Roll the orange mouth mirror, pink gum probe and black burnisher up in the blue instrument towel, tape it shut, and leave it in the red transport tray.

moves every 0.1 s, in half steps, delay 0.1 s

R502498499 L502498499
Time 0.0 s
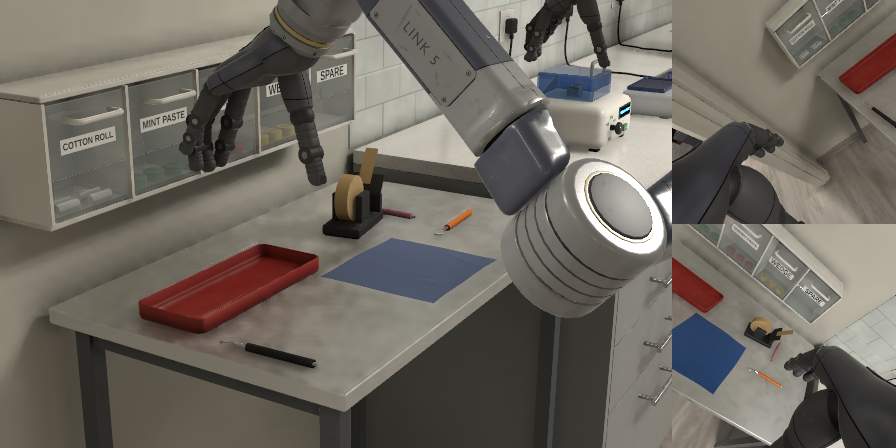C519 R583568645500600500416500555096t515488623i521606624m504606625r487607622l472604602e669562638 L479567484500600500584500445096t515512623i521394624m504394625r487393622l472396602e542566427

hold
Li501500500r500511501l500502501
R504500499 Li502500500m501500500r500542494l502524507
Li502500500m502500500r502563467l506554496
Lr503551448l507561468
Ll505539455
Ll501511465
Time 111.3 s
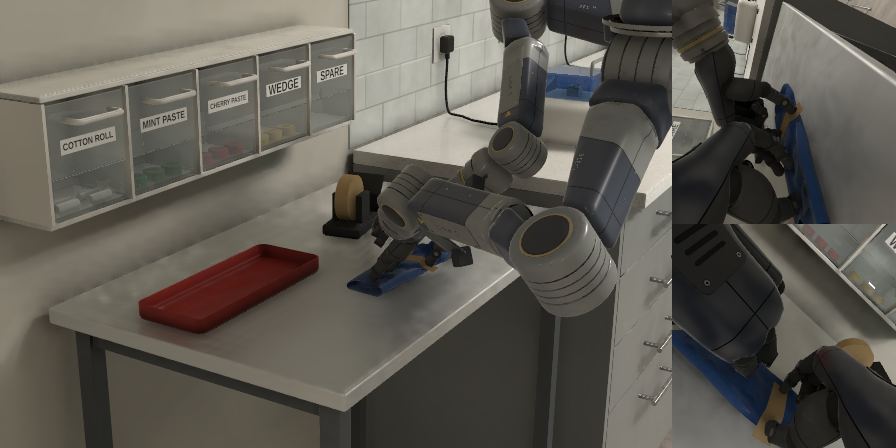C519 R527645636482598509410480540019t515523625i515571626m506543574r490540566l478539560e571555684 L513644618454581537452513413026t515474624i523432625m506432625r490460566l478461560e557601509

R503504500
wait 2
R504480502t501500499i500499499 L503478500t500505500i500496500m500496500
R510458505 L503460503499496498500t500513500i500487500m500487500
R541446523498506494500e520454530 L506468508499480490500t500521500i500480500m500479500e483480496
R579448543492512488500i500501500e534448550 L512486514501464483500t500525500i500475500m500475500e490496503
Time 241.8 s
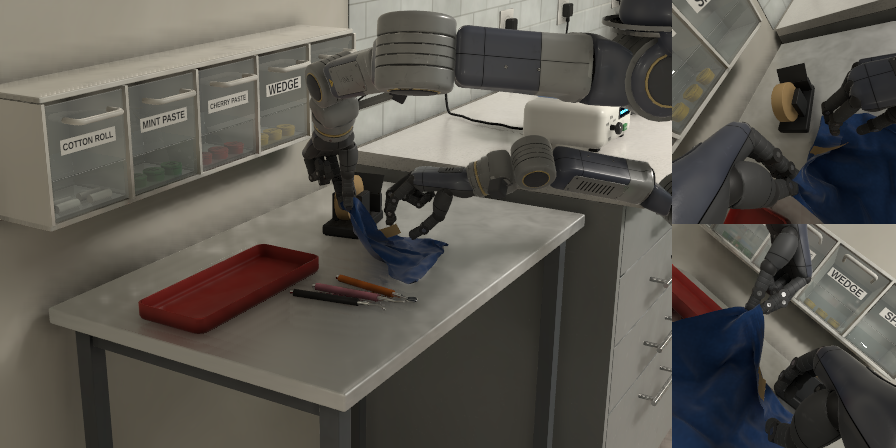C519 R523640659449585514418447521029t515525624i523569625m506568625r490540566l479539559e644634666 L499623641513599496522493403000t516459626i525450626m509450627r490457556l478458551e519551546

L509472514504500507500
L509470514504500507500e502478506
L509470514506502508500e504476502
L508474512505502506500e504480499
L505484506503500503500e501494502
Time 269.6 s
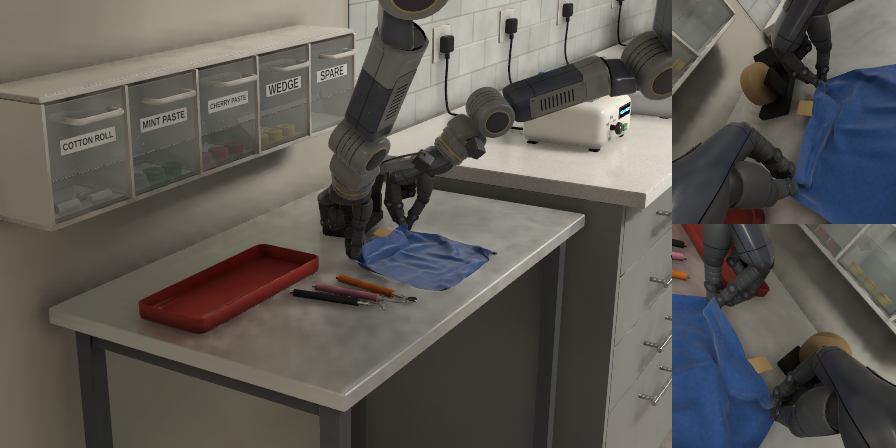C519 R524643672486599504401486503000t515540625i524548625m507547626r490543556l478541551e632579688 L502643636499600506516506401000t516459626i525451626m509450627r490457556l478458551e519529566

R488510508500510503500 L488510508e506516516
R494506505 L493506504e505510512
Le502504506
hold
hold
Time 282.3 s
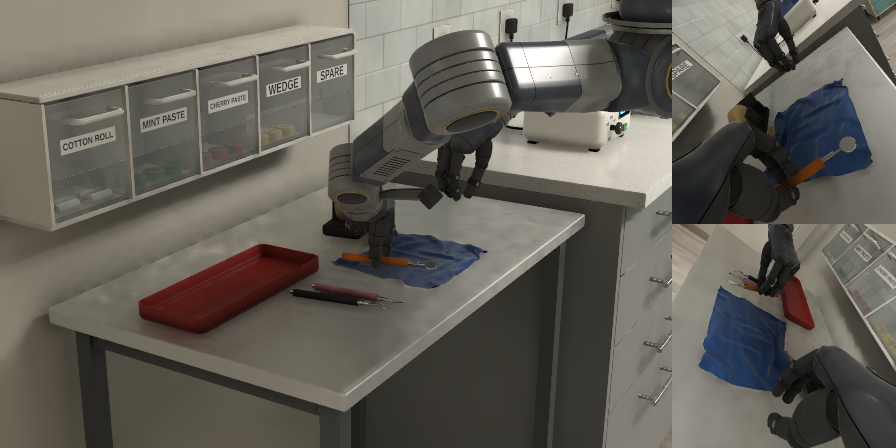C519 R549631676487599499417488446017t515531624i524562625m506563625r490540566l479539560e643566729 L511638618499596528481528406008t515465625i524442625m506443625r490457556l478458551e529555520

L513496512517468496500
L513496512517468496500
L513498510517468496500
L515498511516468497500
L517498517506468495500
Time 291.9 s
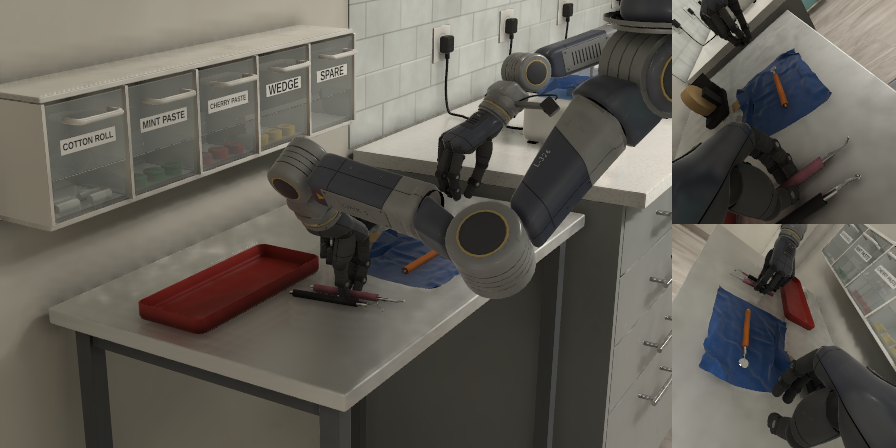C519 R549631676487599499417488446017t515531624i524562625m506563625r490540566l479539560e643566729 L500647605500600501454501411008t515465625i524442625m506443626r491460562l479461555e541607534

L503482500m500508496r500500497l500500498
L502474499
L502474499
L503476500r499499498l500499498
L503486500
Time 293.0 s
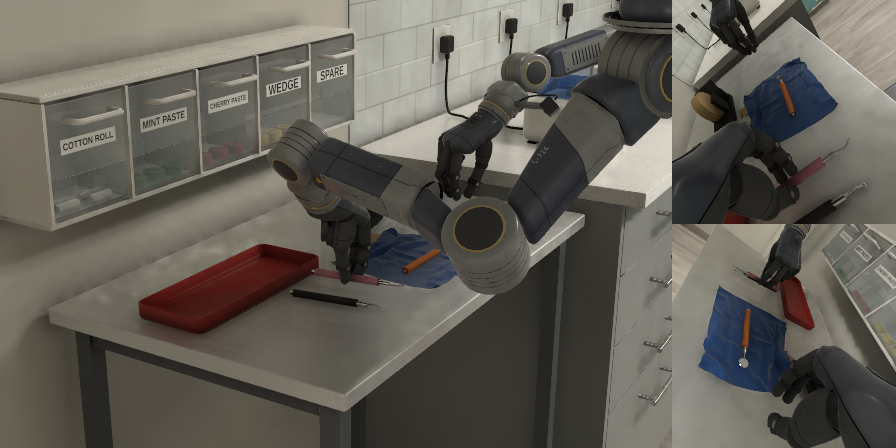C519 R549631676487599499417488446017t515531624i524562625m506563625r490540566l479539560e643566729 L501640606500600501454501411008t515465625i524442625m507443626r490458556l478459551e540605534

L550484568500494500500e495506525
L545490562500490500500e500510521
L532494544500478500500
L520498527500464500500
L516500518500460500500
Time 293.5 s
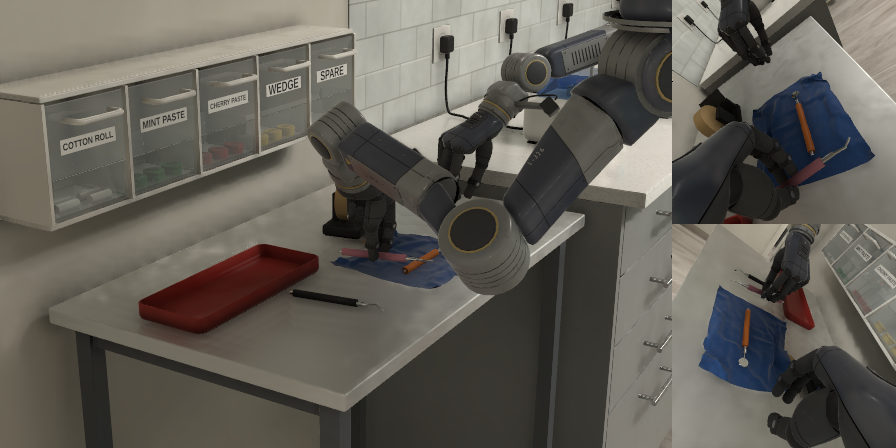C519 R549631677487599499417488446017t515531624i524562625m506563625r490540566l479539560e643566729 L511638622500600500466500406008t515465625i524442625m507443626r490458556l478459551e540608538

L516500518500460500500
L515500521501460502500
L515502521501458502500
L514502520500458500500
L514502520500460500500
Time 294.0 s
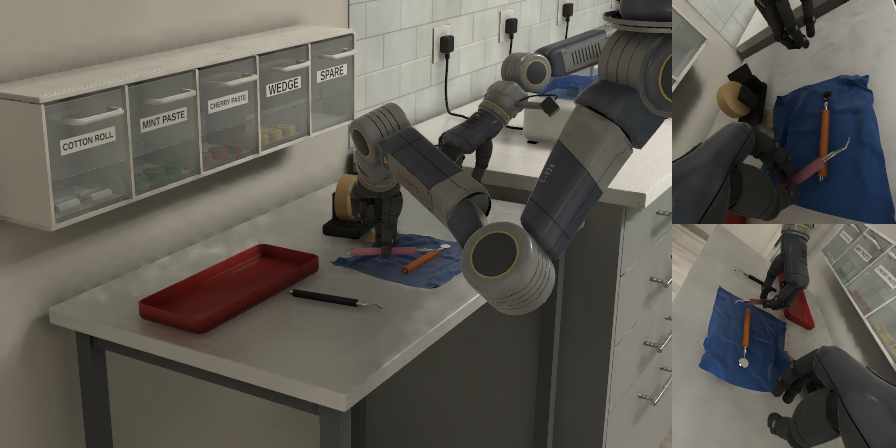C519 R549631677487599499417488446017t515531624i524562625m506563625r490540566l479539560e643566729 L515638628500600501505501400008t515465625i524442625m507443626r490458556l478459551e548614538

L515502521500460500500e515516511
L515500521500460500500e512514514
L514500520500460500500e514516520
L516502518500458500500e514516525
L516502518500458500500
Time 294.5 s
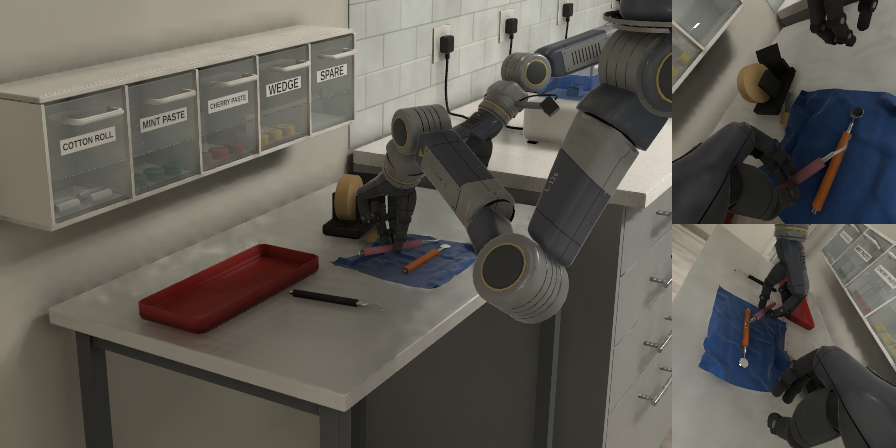C519 R549631677487599499417488446017t515531624i524562625m506563625r490540566l479539560e643566729 L518639634500600500542500409008t515465625i524442625m507443626r490458556l478459551e552619542

L515502521501460502500
L514502520500460500500
L514502520500460500500
L514502520500458500500
L513504518500460500500
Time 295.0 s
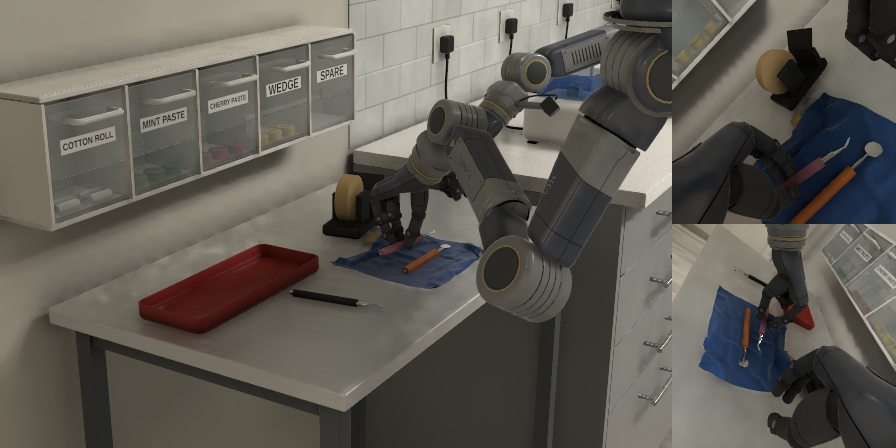C519 R549631677487599499417488446017t515531624i524562625m506563625r490540566l479539560e643566729 L522640640500600500574501432008t515465625i524442625m507443626r490458556l478459551e555623551

L510512512500474500500
L507522505500488500500
L504526502500494500500e506504498
L503526500
L500516497
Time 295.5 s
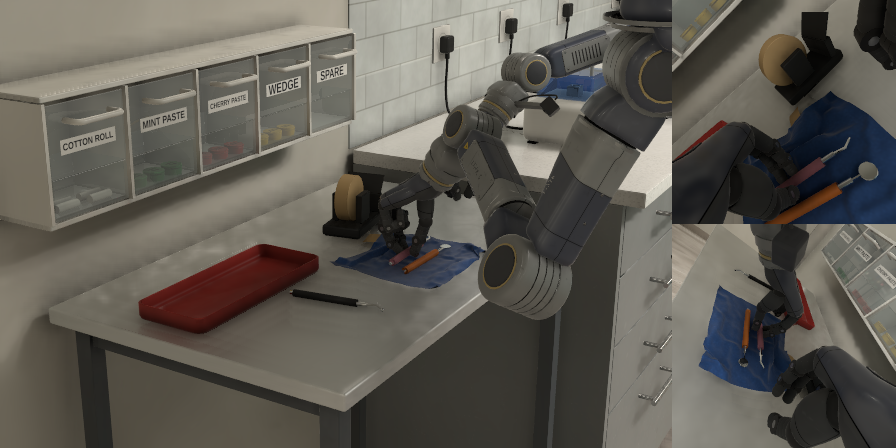C519 R549631677487599499417488446017t515531624i524562625m506563625r490540566l479539560e643566729 L524645643500600500585500447008t515465625i524442625m507443626r490458556l478459551e556624556

hold
hold
hold
L500498500t501492498i499504499m499504498
L497498500t501500500i500501500m500501500
L497500500t500501500i500498500m500499500
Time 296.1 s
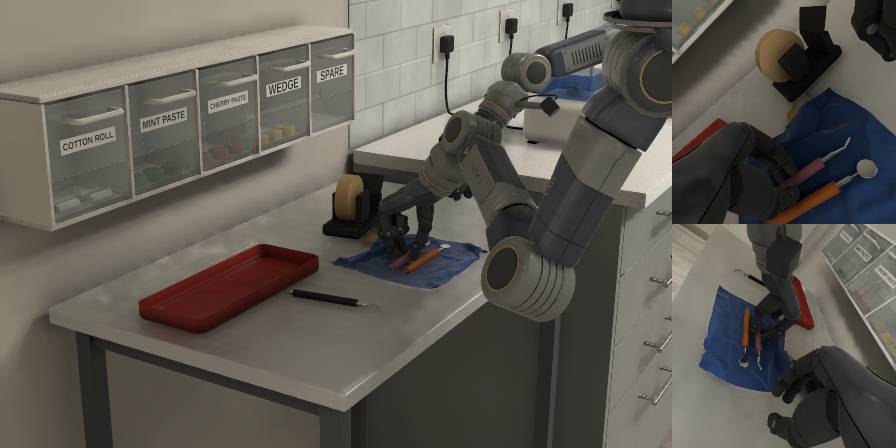C519 R549631677487599499417488446017t515531624i524562625m506563625r490540566l479539560e643566729 L524646643500600500584500446008t515465625i524442626m507443626r490458556l478459551e557624556

L497498500t500502500i500497500m500497500
L500492500t500503500i500496500m500496500
L499484496t500506500i500494500m500493500r500501502l500501501
L491468484t500504499i500496499r500503503l500502505
L480456467m500497499r500501506l501502505
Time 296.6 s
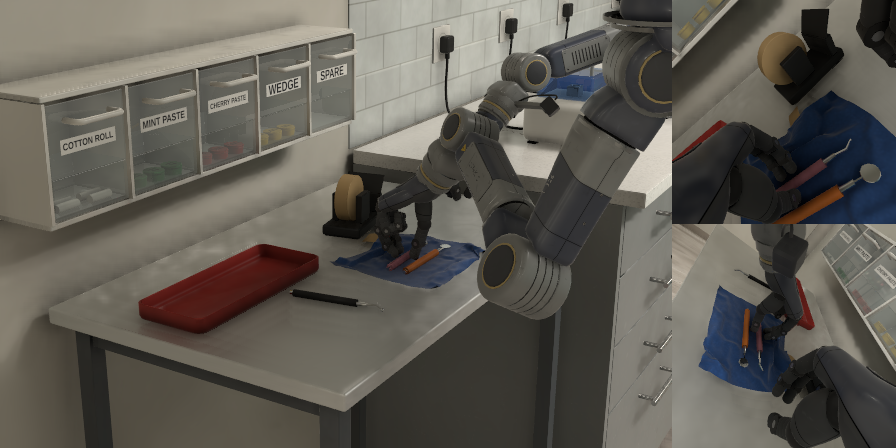C519 R549631677487599499417488446017t515531624i524562625m506563625r490540566l479539560e643566729 L523645643500600500585500447017t515470625i524437626m507438626r490458557l478459551e555624556

L461464439t500500499r500501504l501502504
L446476417r500500503l501500504e513500450
L443486414500504500500i500500501r500500502e517500446
L448492423500512500500r500500502l500500503e517498452
L463496444500524500500r500500502e510496460
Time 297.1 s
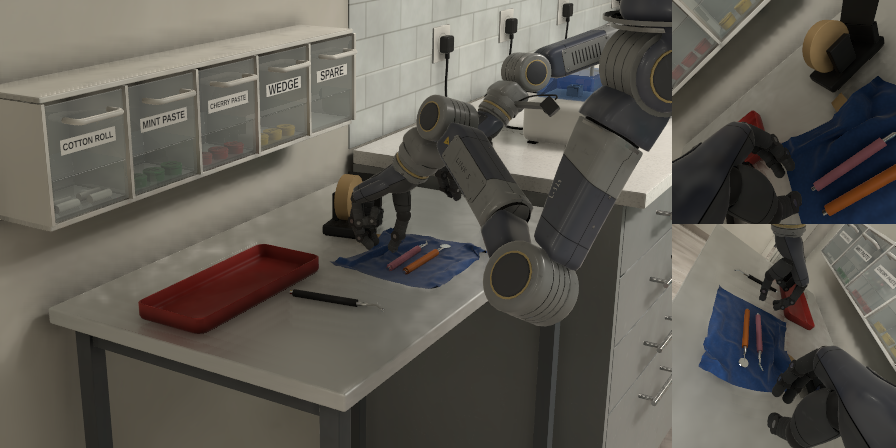C519 R549631677487599499417488446017t515531624i524562625m506563625r490540566l479539560e643566729 L511637626500600500584500445022t515472624i524435625m507435625r490460563l479461558e557623547

L476500465498536501500r500500502l500500501
L484502475498544501500r500500502
L485504476500546500500
L484504475501544502500
L484504475501544502500
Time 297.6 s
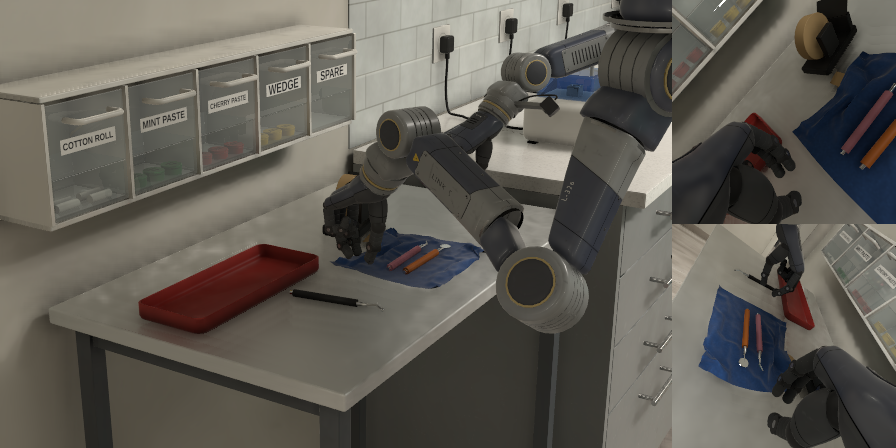C519 R549631677487599499417488446017t515531624i524562625m506563625r490540566l479539560e643566729 L504637616500600500561500421022t515472624i524435626m507435625r490460566l479461560e558621537

L485504476500546500500
L485504476500546500500
L484504475500544500500
L484504475500544500500
L485504476500546500500e465468490
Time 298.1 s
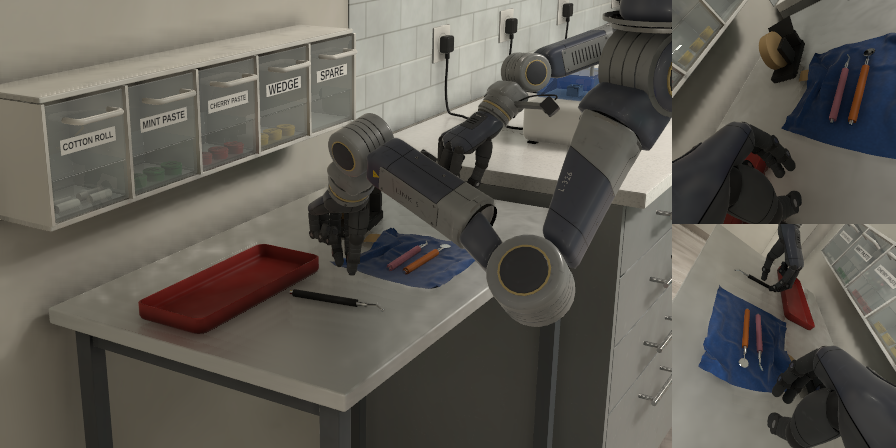C519 R549631676487599499417488446017t515531624i524562625m506563625r490540566l479539560e643566729 L499638609499600501523501403022t515472624i524435626m507435625r490460566l479461560e553615532

L483506477500546500500
L485506476500544500500
L485504476500544500500
L485504476500544500500
L486504478500542500500
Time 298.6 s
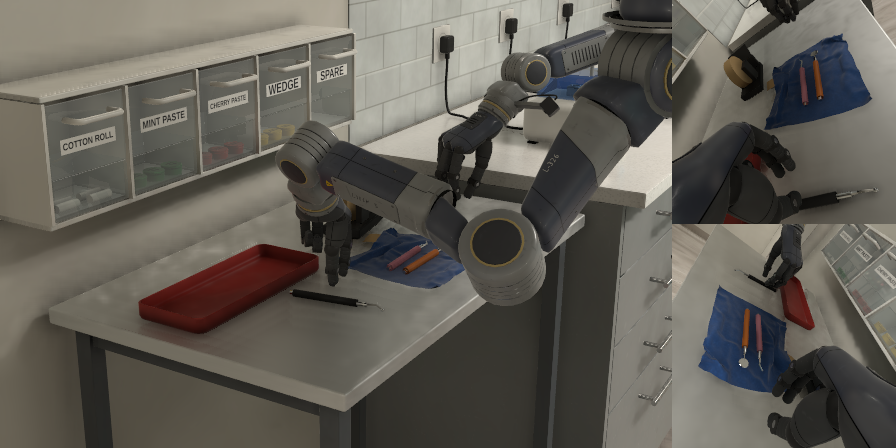C519 R549631676487599499417488446017t515531624i524562625m506563625r490540566l479539560e643566729 L494640603500600501480501402022t515472624i524435626m507435625r490460566l479461560e544607531

L491502486500526500500
hold
hold
hold
L503512495
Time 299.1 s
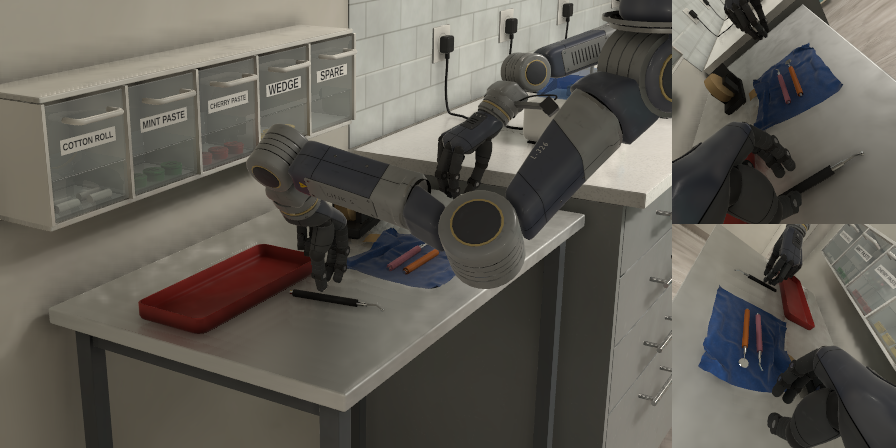C519 R549631676487599499417488446017t515531624i524562625m506563625r490540566l479539560e643566729 L492641600500600501461501408022t515472624i524435626m507435625r490460566l479461560e539603533

L503526495498502501500
L502528496
L503524497
L503514497
L502504499
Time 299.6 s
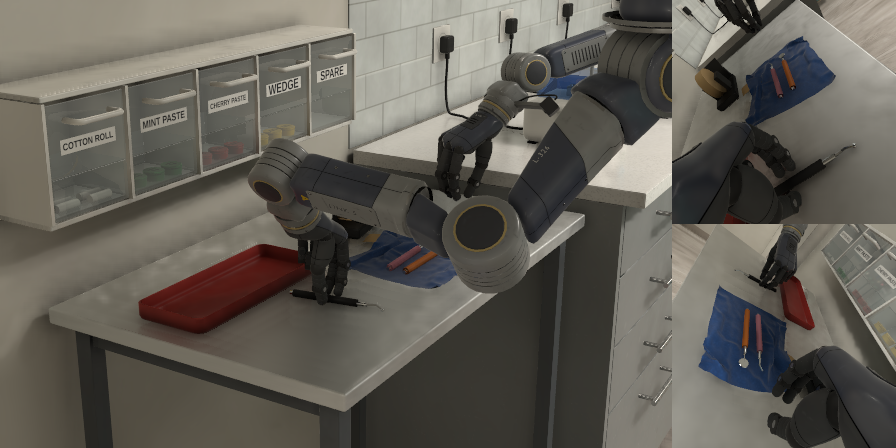C519 R549631676487599499417488446017t515531624i524562625m506563625r490540566l479539560e643566729 L492646599500600500460500408022t515472624i524435626m507435625r490460566l479461560e540605534

hold
hold
Lt500496500i500506499m500505500
hold
Lt500496500i500506500
Lt500496500i500504500m500505500
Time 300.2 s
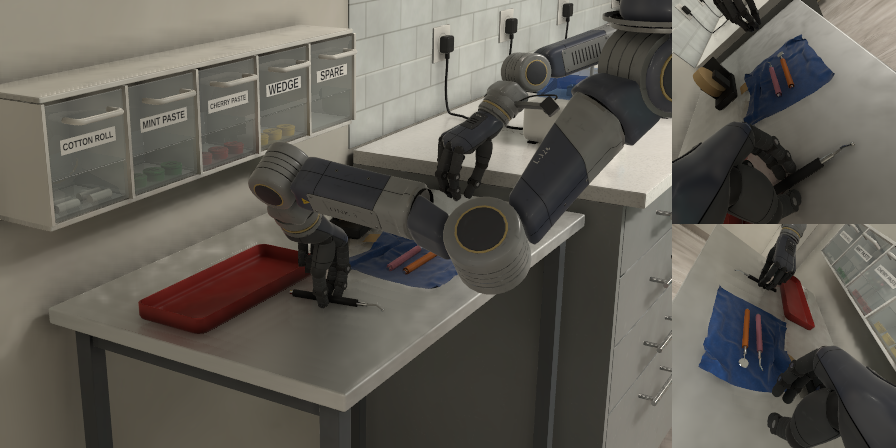C519 R549631676487599499417488446017t515531624i524562625m506563625r490540566l479539560e643566729 L492647599500600500460500408016t515470624i524439625m507439625r490460566l479461560e540605534

L503500500t500496500i500504500m500505500
Lt500495500i500505500m500505500
Lt499500500i500503500m499500500
Lt500493498i499502499m499502499r500500499
Lt501488496i498504498m499504498r500500497l500500497
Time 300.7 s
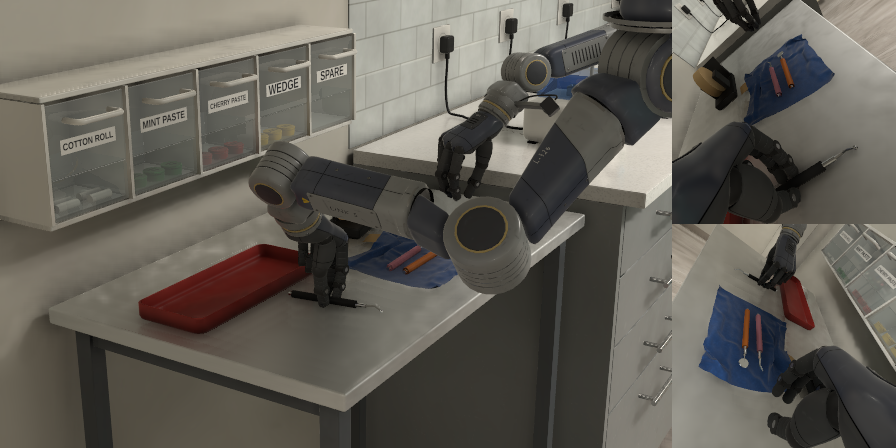C519 R549631676487599499417488446017t515531624i524562625m506563625r490540566l479539560e643566729 L492647599500600500460500408010t515468625i524444626m507443626r490460566l479461560e540605534

Lt501483495i498506498m500507497l501500497
Lt501485495i499506497r500500497
Li499507497m500508496r500500497l501499497
Lr500500497
Lr500500497l500500498
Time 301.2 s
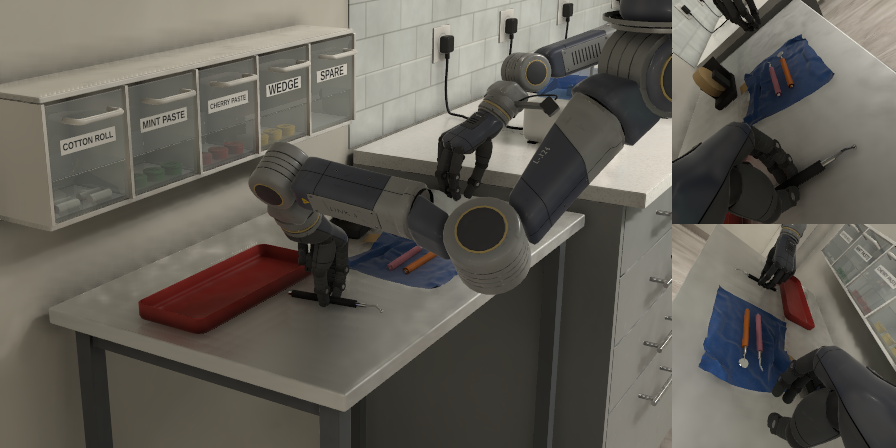C519 R549631676487599499417488446017t515531624i524562625m506563625r490540566l479539560e643566729 L492647599500600500460500408007t515466624i524444625m507443625r490460562l479461556e540605534

Lm499507497r500500497l500500498
hold
Lr500499498l500499498
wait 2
L500494500503500500500r499499499l500499499
L500488500
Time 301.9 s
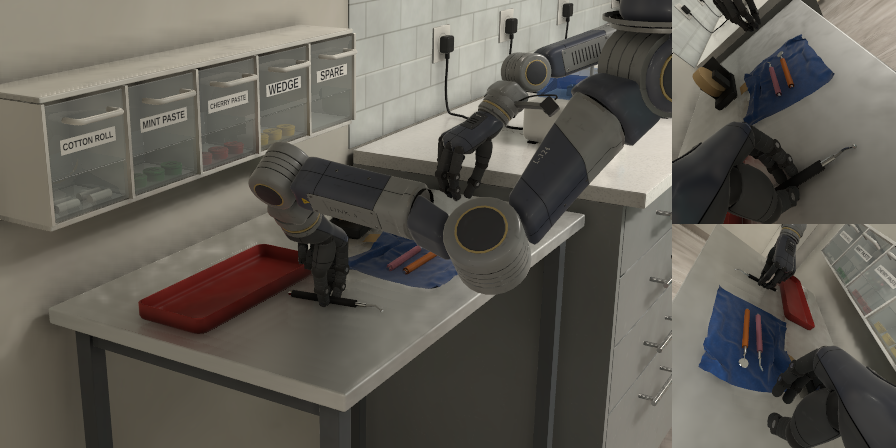C519 R549631676487599499417488446017t515531624i524562625m506563625r490540566l479539560e643566729 L492647599500600500460500408007t515466624i524444625m506443625r491459558l479459552e540605534

L502482499502500499500e492488496
L503476500r500499499
L503474500
L502476499
L502486499
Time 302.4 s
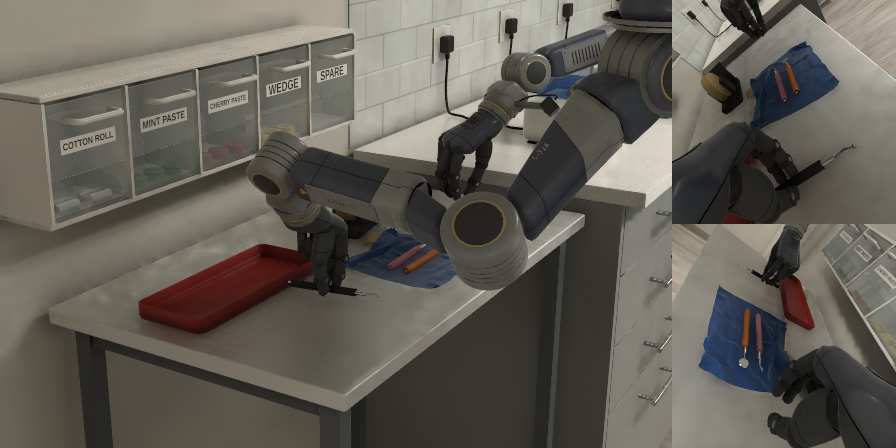C519 R549631676487599499417488446017t515531624i524562625m506563625r490540566l479539560e643566729 L492642599500600501460502408007t515466624i524444625m506443625r490458556l478458551e539603533

hold
hold
L529494531
L556490560
L566488572e506516516
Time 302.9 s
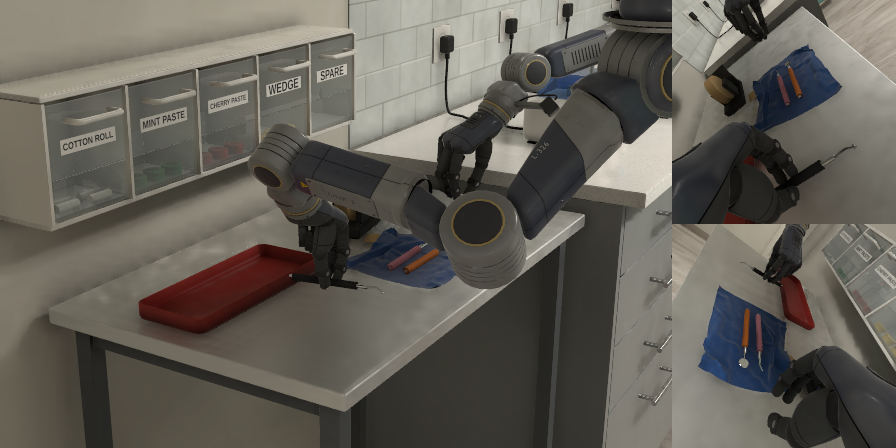C519 R549631676487599499417488446017t515531624i524562625m506563625r490540566l479539560e643566729 L494640602501600502460502408007t515466624i524444625m506443625r490458556l478458551e539604533

L564488572e501512517
L554490564500492500500e503514519
L544494555500484500500e507516515
L529498541500472500500
L517500530502462499500
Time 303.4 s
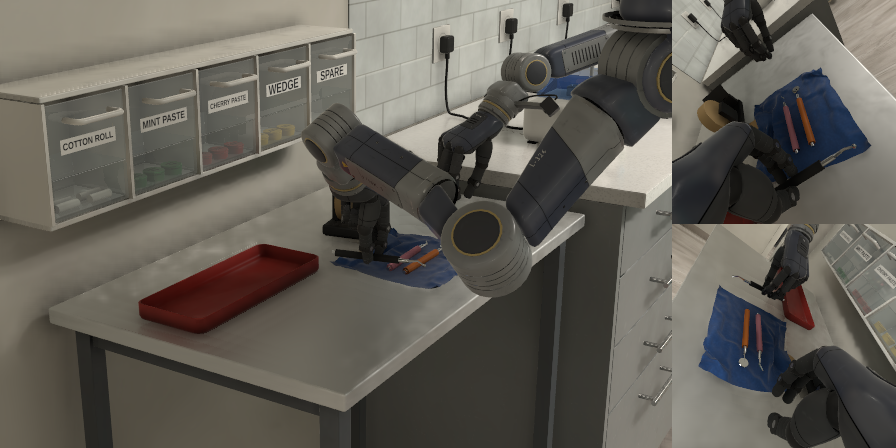C519 R549631677487599499417488446017t515531624i524562625m506563625r490540566l479539560e643566729 L509638620500600501466501406007t515466624i524444625m506443625r490458556l478458551e541608538

L511500525503458500500
L511500525500458500500
L511502525500458500500
L511502525500458500500
L511502525500458500500
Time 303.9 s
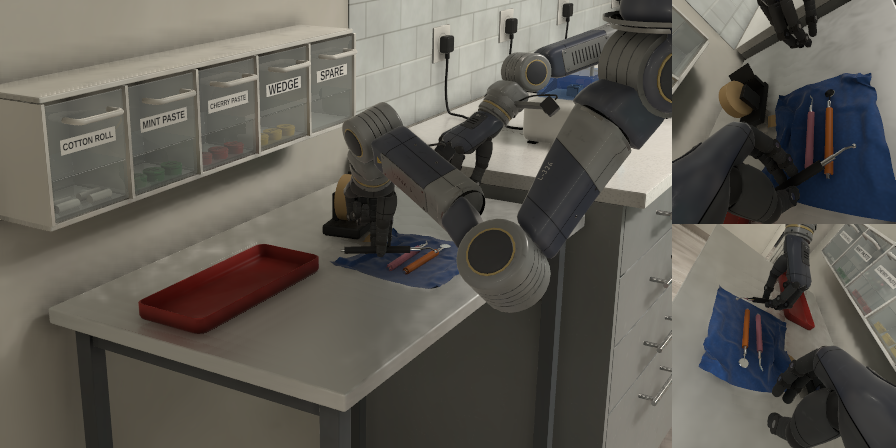C519 R549631676487599499417488446017t515531624i524562625m506563625r490540566l479539560e643566729 L513638628500600501503501400007t515466624i524444625m506443625r490458556l478458551e547614539

L509500526500458500500
L511502525500458500500e508512519
L511502525500458500500e505510522
L511502525500458500500
L510500528500458500500
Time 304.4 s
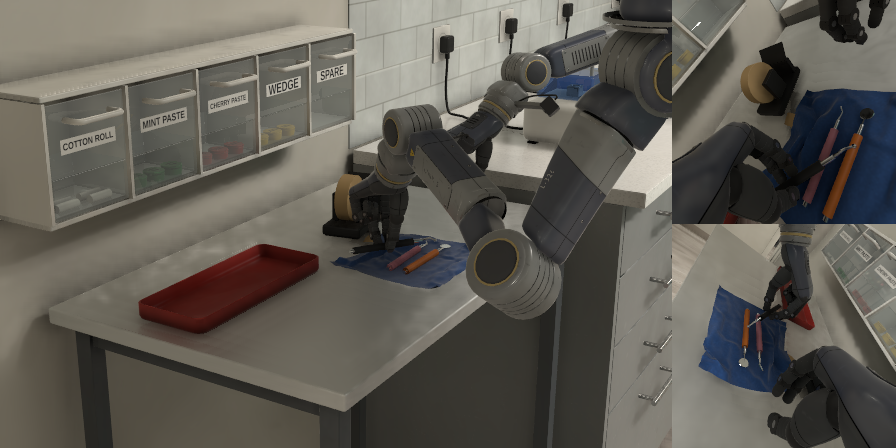C519 R549631677487599499417488446017t515531624i524562625m506563625r490540566l479539560e643566729 L515639636500600501542501409007t515466624i524444625m506443625r490458556l478458551e550618544

L509502526500456500500
L511502525498456501500
L511502525498458501500
L508504522501460502500
L506512516501470502500
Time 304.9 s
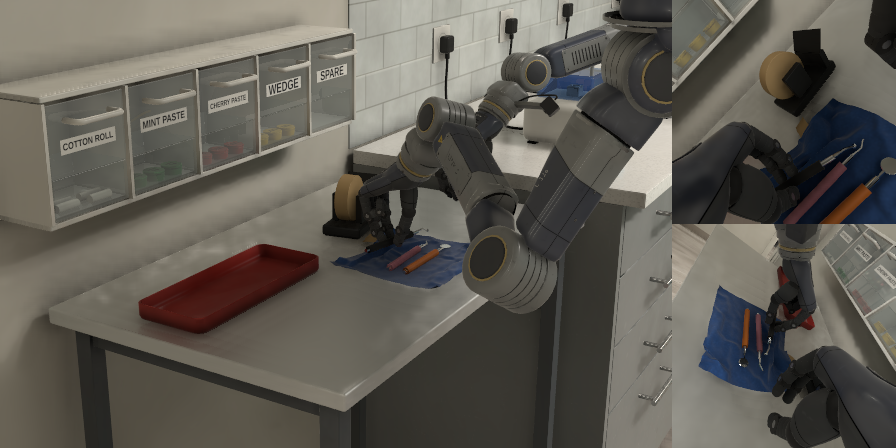C519 R549631677487599499417488446017t515531624i524562625m506563625r490540566l479539560e643566729 L518640643499600500575500434007t515466624i524444625m506443625r490458556l478458551e550621555

L506520510500484500500
L503526503500494500500
L502528499e508504494
L503518497
L500504497
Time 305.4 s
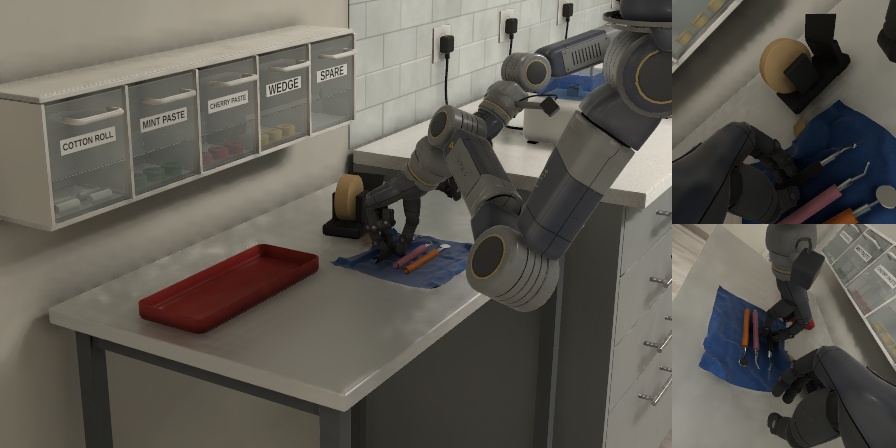C519 R549631677487599499417488446017t515531624i524562625m506563625r490540566l479539560e643566729 L519645646499600500584501445007t515466624i524444625m506443625r490458556l478458551e552622558

hold
hold
Rt500496500i500504500m500504500 L503498497r500499500
Rt500495500i500505500 L505498496t501491497i499503499m500503498r500500501l500500501
Rm500504500 Lt500500499i500495500m500495499r500501506l501502503
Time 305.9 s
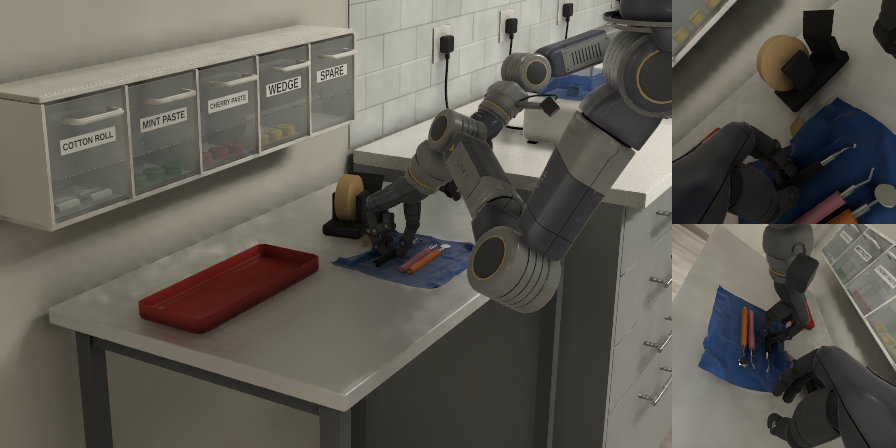C519 R549631677487599499417488446020t515529625i524564625m506565625r490540566l479539560e643566729 L519646646499600500584501445007t515466624i524444625m506443625r490458556l478458551e552622558

L503498495t500507500i501490500m500490500l501502507
L503492497t500508500i500490500m500490500r500501504
L503484497t500508501r500500502
L504470492500506500500t500503500m500498500r500500502l500500502
L506464485500516500500
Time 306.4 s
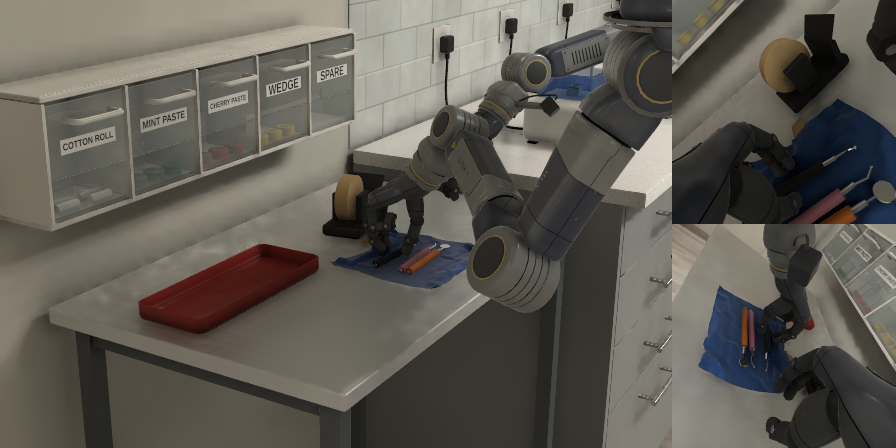C519 R549631677487599499417488446026t515526624i524567625m506567625r490540566l479539560e643566729 L519644645499600500583501445026t515474624i524433625m506432625r490459563l479461558e552622558

L510474478500530500500r500500502
L512490471500540500500i500501500r500500502
L515498469500544500500
L515500469499544498500r500501501e509498455
L515500469499546498500e504494458
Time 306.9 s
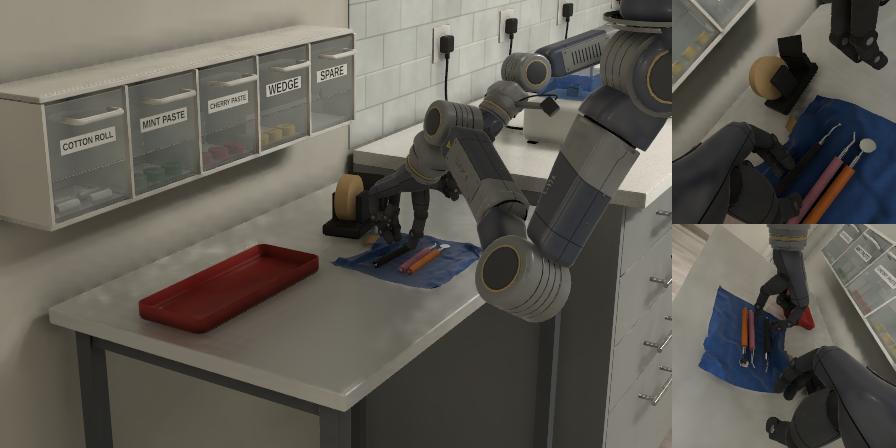C519 R549631677487599499417488446026t515526624i524567625m506567625r490540566l479539560e643566729 L522639639499600500561501421026t515474624i524433625m506432625r490459565l479461559e554622550

L513500468500546500500e506494461
L513500468500544500500e504494465
R502500493502500499500 L514500467500544500500e500490469
R504508471502490496500 L515500469500546500500
R506516448502480493500 L515502469499546498500
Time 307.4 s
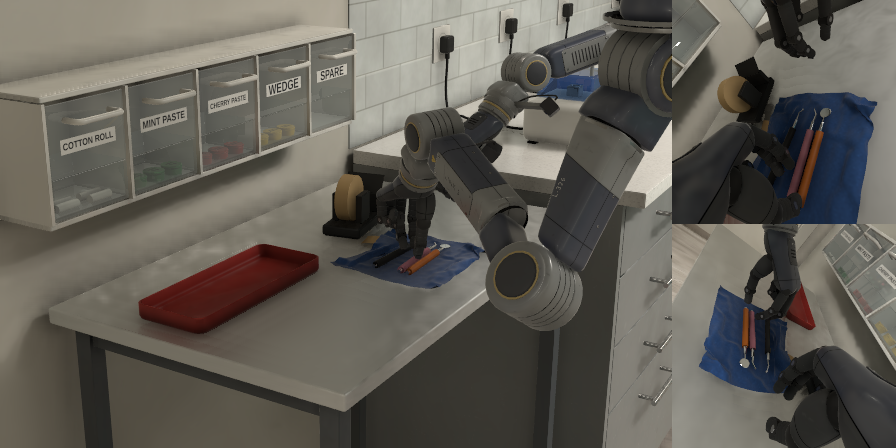C519 R549631675488599499417489445026t515526624i524567625m506567625r490540566l479539560e643566729 L526639631499600501523501403026t515474624i524433625m506432625r490460566l479461559e556621540

R505520438504478492500 L514502467499544498500
R507520437504478492500 L514500467500544500500
R508518435502476490500 L515500469500546500500
R507518437501476492500e438504489 L515500469499546498500
R506522440502476493500 L514500470499544498500
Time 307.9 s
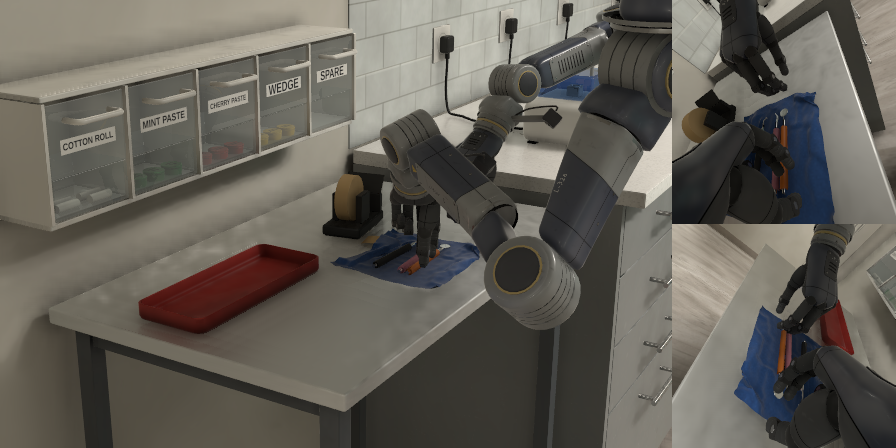C519 R551637659496600500431497428026t515526624i524567625m506567625r490540566l479539560e629568728 L530640622500600500479500402026t515474624i524433625m506432625r490460566l479461559e554617534

R505526444502478493500 L514504473500542500500
R500532460500488494500 L514518483500532500500
R499536477 L512532492500518500500
R499532490 L509532498500508500500
R500522497 L506524500e503502500
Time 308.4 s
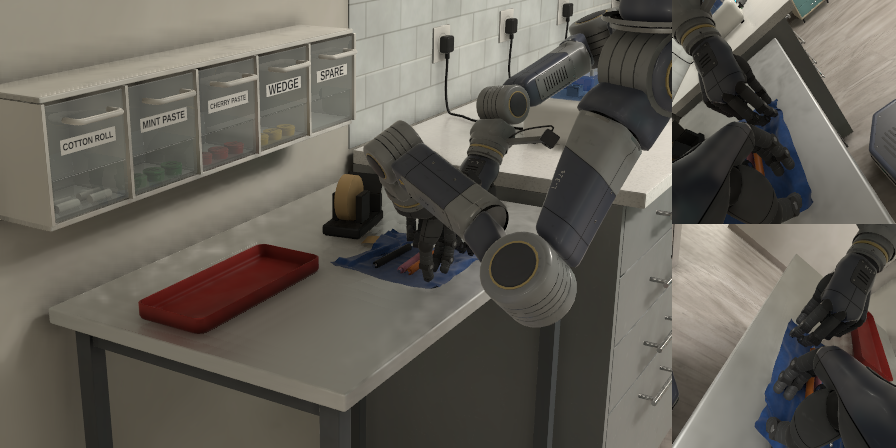C519 R551645648501600500440501420026t515526624i524567625m506568625r490540566l479539560e616573724 L533645617500600500452500412026t515474624i524433625m506432625r490460566l479461559e553615532

L504512502
R502504499
Lt500497500i500501500m500501500
Lt501492498i500503499m500504499r500499498l500500498
Rt501506500i500497501m500496501 Lt501487497i499506498m500506498r500500497
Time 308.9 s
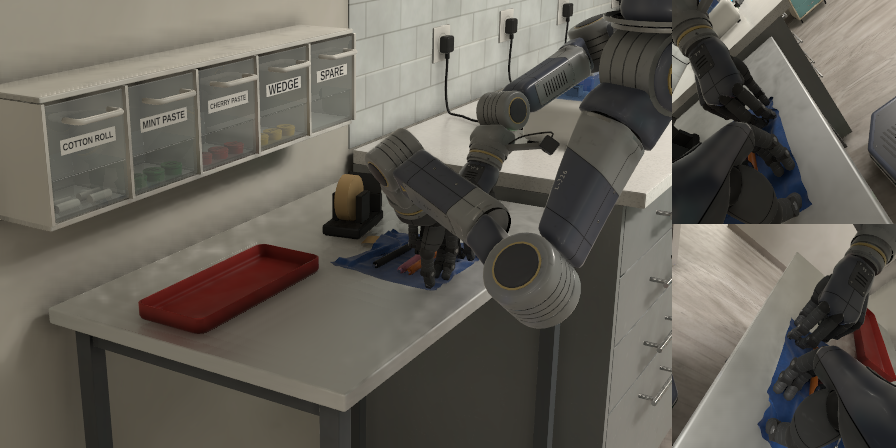C519 R551647647501600500440501420027t515525624i524567625m506567625r490540566l479539560e616574724 L533647618500600500452500412024t515473624i524434625m506433625r490460566l479461559e553616532

R502504499i500496500m500496500 Lt501490498i499505499r500500497l501500497
R499504496t500506500i500495500m500495500 L503502500501500502500t500495499r500500497
R499506496503502500500t500505500i500494500m500495500 L504500502m500501500r500500497l501499498
R500504497t500505500m500495500 L504502502501500502500t500499500i500502500m500501500r500500497l500500498
R500506497501500502500t500506500i500495500m500495500 L504502502501500502500r500500497l500500498
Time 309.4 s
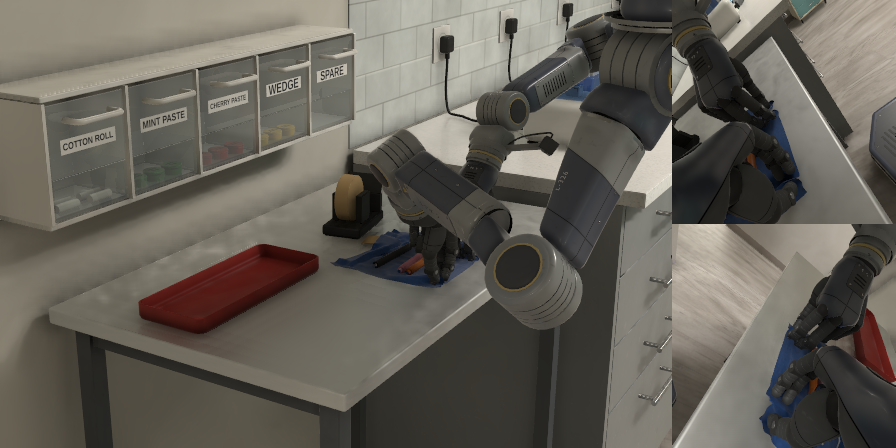C519 R550647646500600501439501421014t515531625i524561626m506561625r490540566l479539560e615574723 L534647618499600501452501412008t516462621i523440624m506439623r490460561l479460555e554616532

R500506497503500503500t500505500i500494500m500495500 L504500505m500501500l500500498
R500506497t500506500i500494500m500495500 L504500505500500503500t500499500i500501500m500501500r500499497l500499498
R499506496t500507500i500494500m500495500 L504500505m500502500l500499498
R499506496501500502500t500507500i500494500m500495500e493498498 L505500503503500503500
R500506497t500508499i500494499m500495500 L505500503t500499500r499499499l500499499
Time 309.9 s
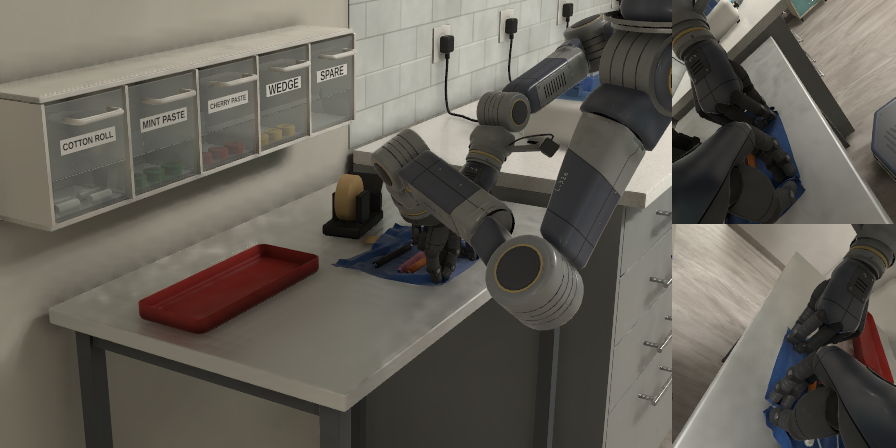C519 R549646645499600502439501421001t515537626i524553626m507553626r490540566l479539560e613574723 L534647619498600502452501412004t516461622i522443623m506441623r491459557l479459552e554617532

R500506497501500502500t500509499i500494499m500494500 L504500505i500500501l500499499
R499506496501500502500t501507498i499497499m500498499 L503500503501500502500r499499499
R499508496501500502500t501513496i498495498m499495497r500500499l500500498 L503500503t500499500m500501500r500498499
R499508496501500502500t502520494i498493497m499492496r500500497l501500497 Li501500500
L503502500t500499500
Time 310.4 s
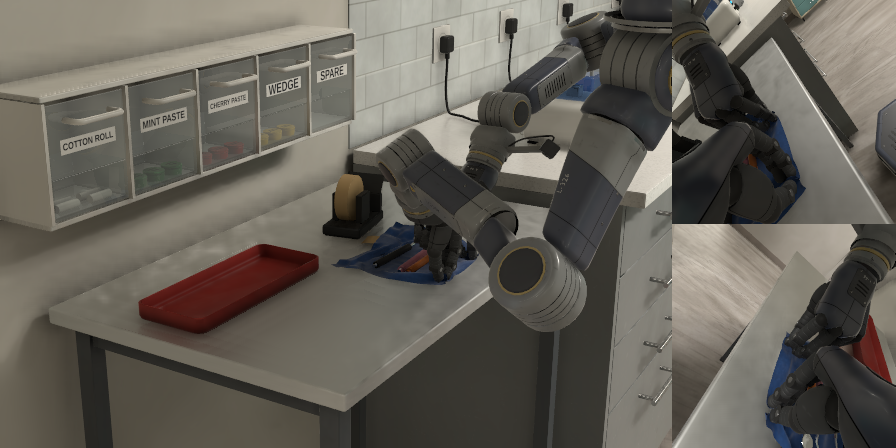C519 R549646644497600503439501421000t514538626i524548625m506550626r490540565l479539559e612574722 L535647621497600503452501412002t516460622i522444624m506442623r490457556l478458551e555617533

Rr500500497l501501497 L503502500501500502500t500499500m500501500
Rr500500497 Li500500501
R502506499l500500498 Lt500499500
Rr500500497l500500498 Lm500501501
Rl500500498 Lt500498500
Rr500501497l500501498 Li500500501m500502500
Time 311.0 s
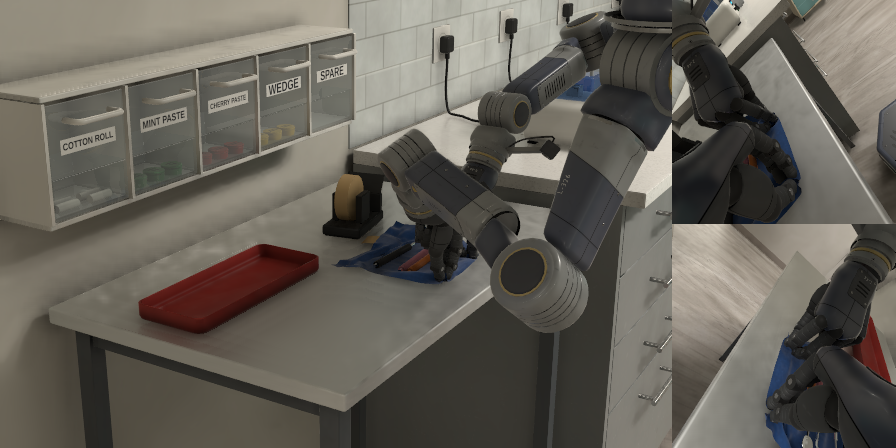C519 R549646644497600504439501421000t514538626i525546624m507550626r491540560l479540554e611574722 L535647621496600504452502412000t516459622i523446624m506443624r490457556l478458551e556618533

Rl500501498 Lt500497499
Rr499501498 Lt500497499i500501500m500502499
Rl500501499 Lt500496499m500502500
R500504503499500498500m498492496r499501499l500501499 L497500500496500498500i500501499
R492488509492500488500t503521494 L488484505490500488500t500495499i500502500
R480468517485500479500m499491496r500501499 L478464514483498477500i500503499m500502499
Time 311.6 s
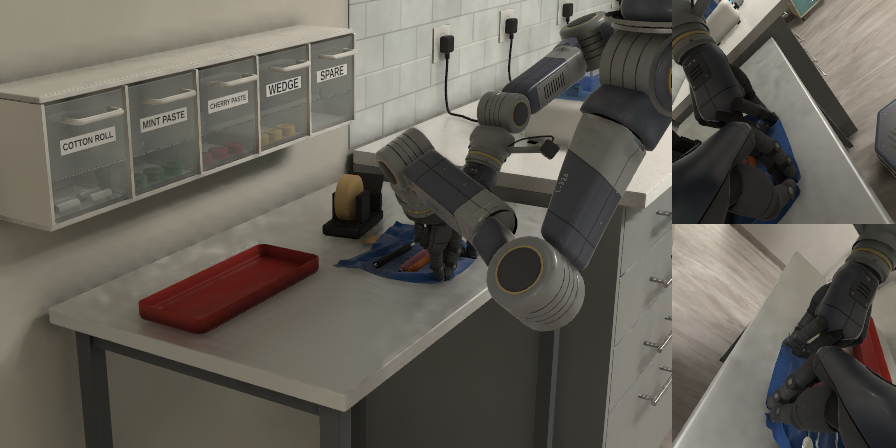C519 R548646644499600503439501420000t513538626i525546624m506550626r490542557l478542551e611574722 L535647621498600502452500412000t516458622i523445624m506445624r490457556l478458551e555617533

R471456519480500473500i497496498r500501499 L471456522480498473500
R470458520478500468500e481506490 L470460523478500468500t501495498i499504499m500503499
R468470522478500468500e473514484 L467472523480500467500
R470484520480500470500i498495498e469520479 L468484522483500470500
R482494510487500482500 L482492513489500483500
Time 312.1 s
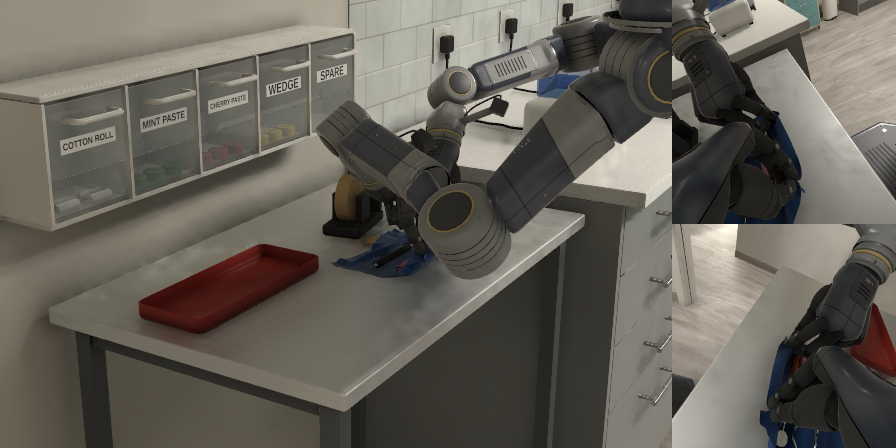C519 R541637650526595484440503420000t513539626i523546624m507550627r490543556l478542551e607574720 L527637626526595483452497412000t516458622i523446625m506446624r490457556l478458551e535605546

R494496502495500494500 L495498504496500495500
hold
hold
R503500500501500502500
hold
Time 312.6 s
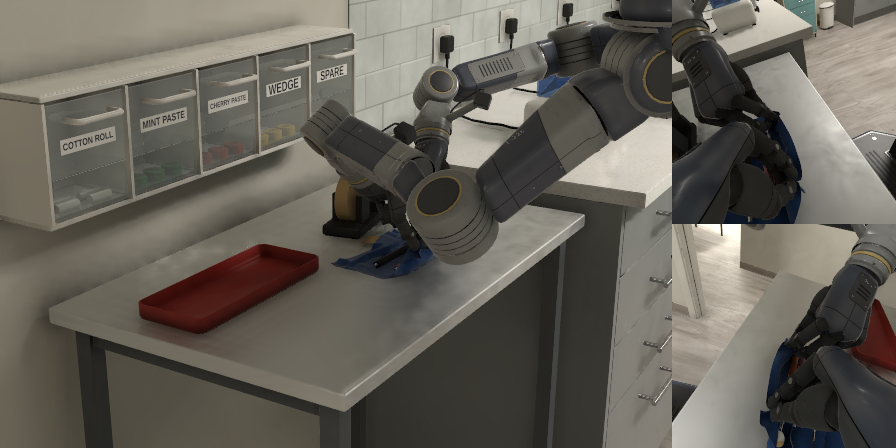C519 R539636650531593480440503420000t513539626i523546624m507550627r490543556l478542551e605576718 L526637627531593480452497413000t515458622i523446625m506446624r490457556l478458551e532602551

hold
R502500499
L502500499
hold
hold
R485506510494500490500 L483504511494500490500
